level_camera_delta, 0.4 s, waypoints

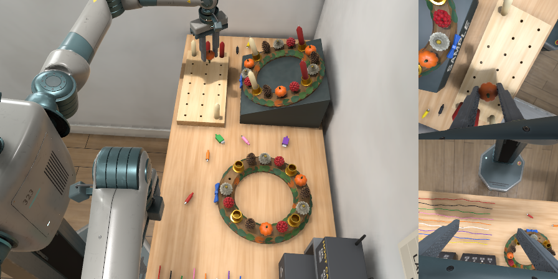R -129 714 261, 0 100 0, 14 0 99, 128. L -5 943 1051, 0 100 1, -87 1 -49, 39. Base. Camera 1091, 0 82 57, 100 1 0

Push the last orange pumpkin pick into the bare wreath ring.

R500500500500500500500 L525490331499529501494 B500500500
